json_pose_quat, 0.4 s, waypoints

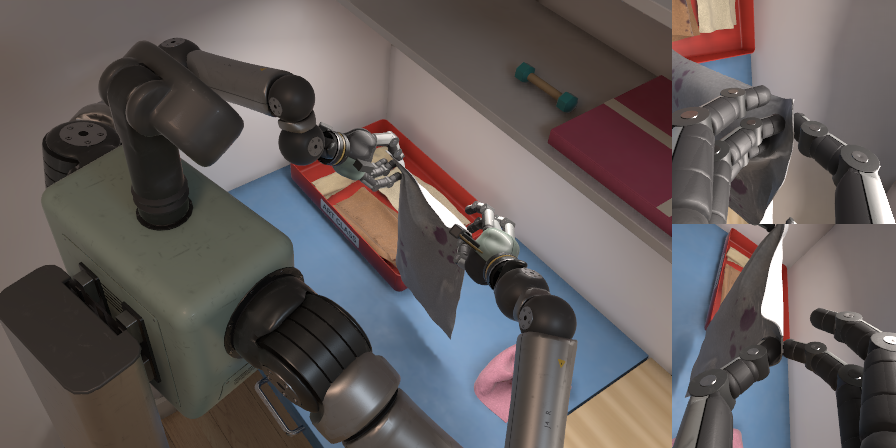R 530 -159 381, 54 73 -41, 70 -13 70, 0, tips 0 -11 146, 23 30 147, 0 5 143, -23 30 147. L 576 56 383, 80 -21 -56, 54 -14 83, 0, tips 0 11 145, 23 -19 146, 0 -6 144, -23 -19 147. Base. Camera -284 -606 1349, 50 47 -73, 69 -73 1
{"right": {"position": [0.530, -0.159, 0.381], "rotation": [0.017, -0.520, -0.658, -0.545], "gripper": 0.000, "thumb": [0.000, -0.011, 0.146], "index": [0.023, 0.030, 0.147], "middle": [0.000, 0.005, 0.143], "ring": [-0.023, 0.030, 0.147]}, "left": {"position": [0.576, 0.056, 0.383], "rotation": [0.372, 0.699, 0.540, 0.286], "gripper": 0.000, "thumb": [0.000, 0.011, 0.145], "index": [0.023, -0.019, 0.146], "middle": [0.000, -0.006, 0.144], "ring": [-0.023, -0.019, 0.147]}, "base": [0.000, 0.000, 0.000]}

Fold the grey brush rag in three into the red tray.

{"right": {"position": [0.531, -0.159, 0.381], "rotation": [0.019, -0.520, -0.658, -0.544], "thumb": [0.000, -0.007, 0.144], "middle": [0.000, -0.001, 0.140], "ring": [-0.023, 0.030, 0.148]}, "left": {"position": [0.578, 0.057, 0.383], "rotation": [0.373, 0.698, 0.540, 0.286], "thumb": [0.000, 0.008, 0.144], "index": [0.023, -0.020, 0.146], "middle": [0.000, 0.001, 0.141]}}
